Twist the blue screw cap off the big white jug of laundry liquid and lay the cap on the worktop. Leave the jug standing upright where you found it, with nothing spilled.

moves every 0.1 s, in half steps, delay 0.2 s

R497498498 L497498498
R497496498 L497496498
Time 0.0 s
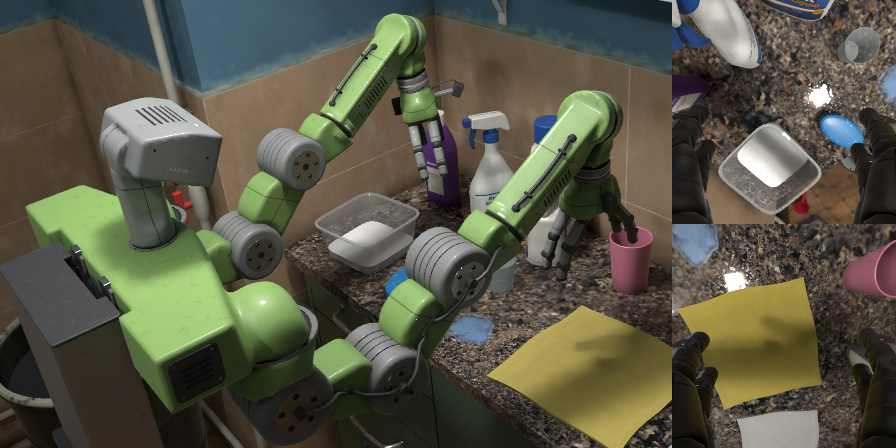C530 R575703550503599512589492546126t518426647i518574647m482574647r482426647e513675506 L519693635515599502493503400126t518574647i518426647m482426647r482574647e453666592

R497484498e503488502 L497486498e503488502
R497470498e503474502 L497470498e503474502
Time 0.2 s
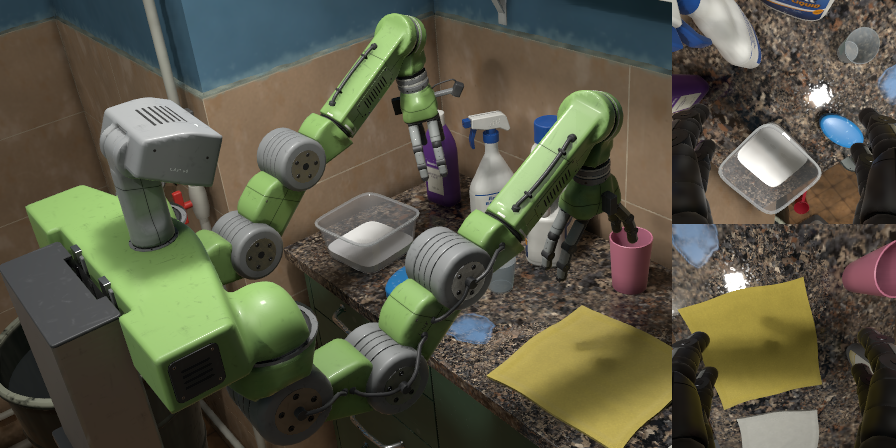C530 R575703550503599511589492546126t518426647i518574647m482574647r482426647e513675506 L519693635515599502493503400126t518574647i518426647m482426647r482574647e453666592

R498456496e503460502 L495456497e503460502
R496446495e505452503 L495446497e503452502
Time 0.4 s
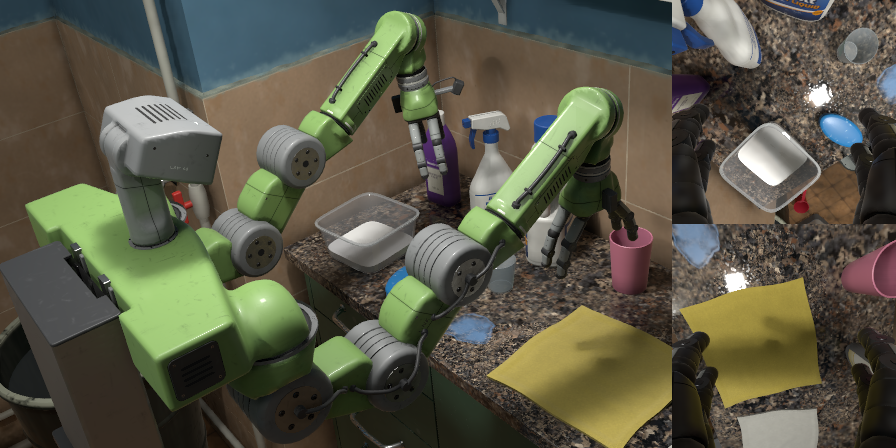C530 R575700550503599511589492546126t518426647i518574647m482574647r482426647e513672506 L519690635515599502493503400126t518574647i518426647m482426647r482574647e453663592

R495448497e505454503 L497448498e505452503
R497452498e505456503 L497452498e505456503
